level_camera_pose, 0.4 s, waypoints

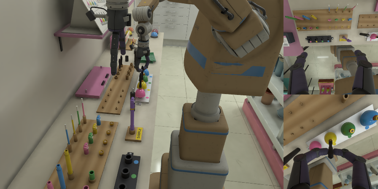R 20 549 1150, 0 100 0, 61 0 79, 8, tips 0 -13 129, 0 12 130. L -61 269 638, 0 100 0, 10 0 99, 126, tips 0 75 146, 0 -74 147. Base. Camera 677, 2 52 85, 100 -3 0
R505637538500600500561500579008t500500500i500500500 L485567409500600500510500599126t500500500i500500500 B500500500

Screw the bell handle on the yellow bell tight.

R505637538500600500600500501000t500508496i500488493
